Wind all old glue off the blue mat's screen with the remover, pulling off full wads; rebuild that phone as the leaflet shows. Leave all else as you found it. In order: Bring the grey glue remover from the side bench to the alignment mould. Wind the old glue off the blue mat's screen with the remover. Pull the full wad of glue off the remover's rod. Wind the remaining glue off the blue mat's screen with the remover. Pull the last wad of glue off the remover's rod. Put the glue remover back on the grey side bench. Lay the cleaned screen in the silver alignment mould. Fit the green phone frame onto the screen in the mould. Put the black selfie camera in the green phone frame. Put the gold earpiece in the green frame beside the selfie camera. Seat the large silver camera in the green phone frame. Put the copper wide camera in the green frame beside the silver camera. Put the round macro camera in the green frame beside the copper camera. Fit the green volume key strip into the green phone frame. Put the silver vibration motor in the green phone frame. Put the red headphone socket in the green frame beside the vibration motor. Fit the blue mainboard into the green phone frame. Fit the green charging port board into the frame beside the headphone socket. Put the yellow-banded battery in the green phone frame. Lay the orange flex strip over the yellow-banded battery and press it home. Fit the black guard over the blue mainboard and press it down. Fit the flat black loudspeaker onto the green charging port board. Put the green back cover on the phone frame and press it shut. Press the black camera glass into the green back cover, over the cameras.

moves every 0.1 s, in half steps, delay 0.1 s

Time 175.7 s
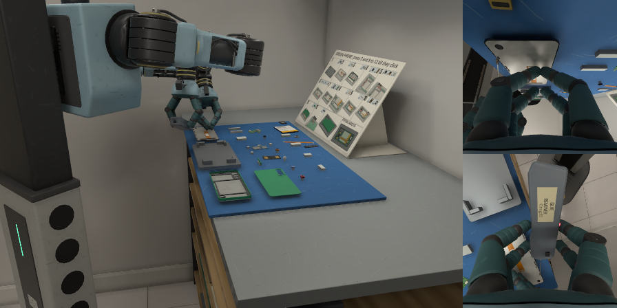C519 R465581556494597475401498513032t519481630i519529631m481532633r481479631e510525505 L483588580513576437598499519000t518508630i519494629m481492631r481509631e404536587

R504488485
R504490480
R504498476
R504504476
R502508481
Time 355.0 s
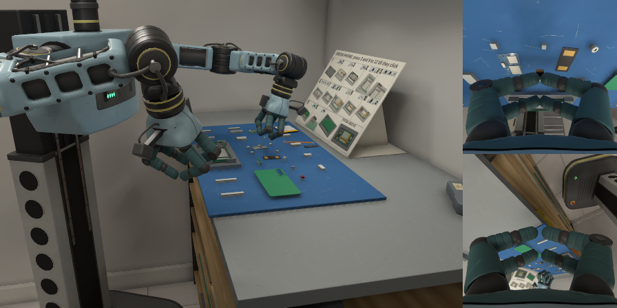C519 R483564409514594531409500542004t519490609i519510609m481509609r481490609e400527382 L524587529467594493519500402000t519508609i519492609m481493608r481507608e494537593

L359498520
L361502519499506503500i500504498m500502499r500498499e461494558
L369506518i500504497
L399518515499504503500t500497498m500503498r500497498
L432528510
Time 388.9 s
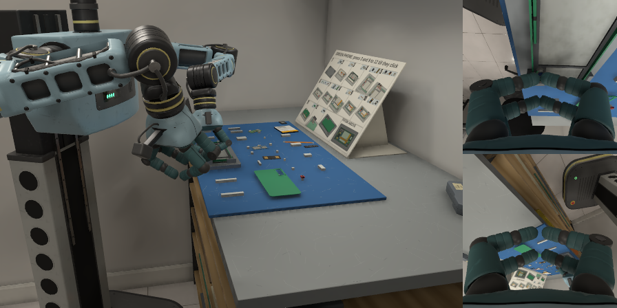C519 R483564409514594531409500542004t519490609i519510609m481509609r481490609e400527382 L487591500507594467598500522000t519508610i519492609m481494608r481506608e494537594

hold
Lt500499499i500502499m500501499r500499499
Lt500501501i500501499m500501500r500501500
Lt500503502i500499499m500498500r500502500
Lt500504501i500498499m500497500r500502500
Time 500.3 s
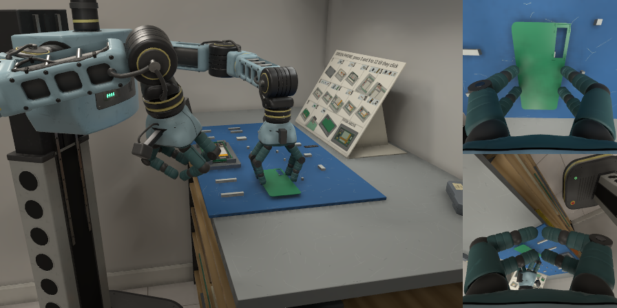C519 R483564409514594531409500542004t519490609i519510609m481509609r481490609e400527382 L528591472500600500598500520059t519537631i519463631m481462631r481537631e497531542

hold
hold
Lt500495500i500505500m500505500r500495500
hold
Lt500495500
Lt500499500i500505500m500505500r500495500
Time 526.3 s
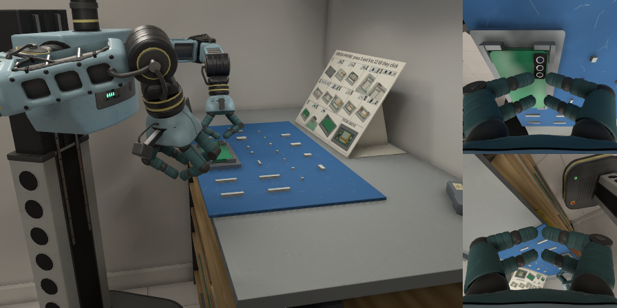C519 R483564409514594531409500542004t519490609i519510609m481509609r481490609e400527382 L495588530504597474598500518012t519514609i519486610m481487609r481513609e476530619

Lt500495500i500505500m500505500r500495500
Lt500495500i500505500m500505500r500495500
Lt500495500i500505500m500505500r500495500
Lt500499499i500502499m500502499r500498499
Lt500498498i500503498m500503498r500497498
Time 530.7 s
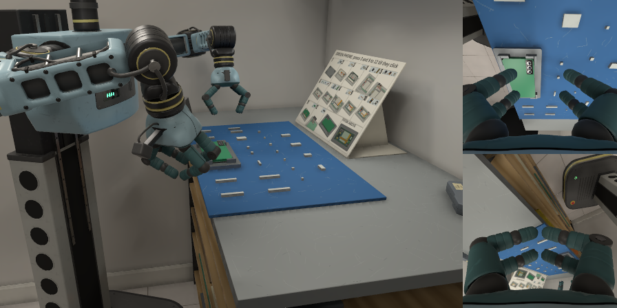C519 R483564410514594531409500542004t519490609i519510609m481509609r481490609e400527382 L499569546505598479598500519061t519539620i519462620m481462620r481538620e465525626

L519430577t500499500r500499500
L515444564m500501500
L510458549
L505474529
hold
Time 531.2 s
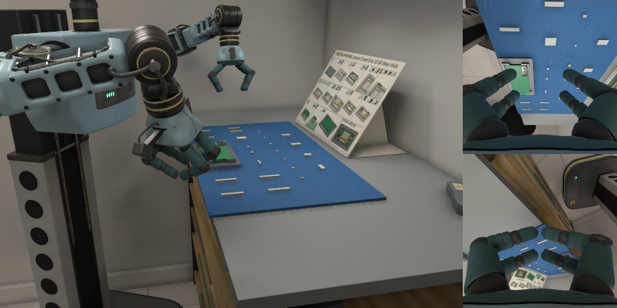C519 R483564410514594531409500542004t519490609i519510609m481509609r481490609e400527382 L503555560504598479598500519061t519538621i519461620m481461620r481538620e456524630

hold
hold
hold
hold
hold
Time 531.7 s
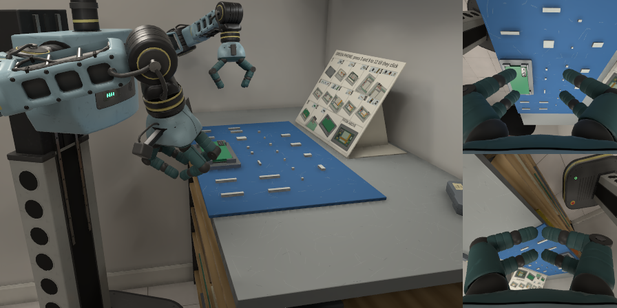C519 R483564410514594531409500542004t519490609i519510609m481509609r481490609e400527382 L503554562504598479598500519061t519538621i519461620m481462620r481538620e456524630

hold
hold
hold
hold
hold
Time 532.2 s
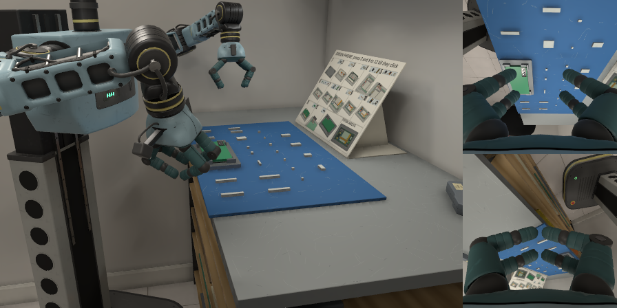C519 R483564410514594531409500542004t519490609i519510609m481509609r481490609e400527382 L503554562504598479598500519061t519538621i519461620m481462620r481538620e456524630

done
